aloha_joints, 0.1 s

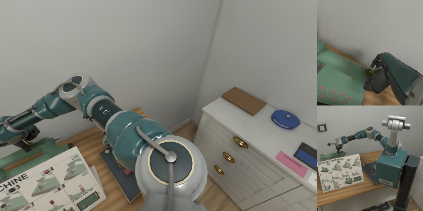R joints 87 38 -109 67 55 -67 93, 700 -309 205, 1 -3 -100, 66 -75 3, 17, tips 17 24 106, 17 69 108, 7 44 74, -10 41 65, -21 39 59. Torso joints 785. Base. Head -80 43. Camera 69 -86 752, 12 -72 -68, -99 -17 0
[1.525, 0.660, -1.905, 1.173, 0.952, -1.174, 1.616, 0.18, 0.017, 0.024, 0.106, 0.017, 0.069, 0.108, 0.007, 0.044, 0.074, -0.010, 0.041, 0.065, -0.021, 0.039, 0.059, 0.785, 0.000, 0.000, 0.000, -1.398, 0.745]

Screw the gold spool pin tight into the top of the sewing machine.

[1.539, 0.666, -1.897, 1.184, 0.958, -1.189, 1.605, 0.20, 0.017, 0.023, 0.106, 0.017, 0.071, 0.108, 0.007, 0.044, 0.074, -0.010, 0.041, 0.065, -0.021, 0.040, 0.059, 0.785, 0.000, 0.000, 0.000, -1.398, 0.745]
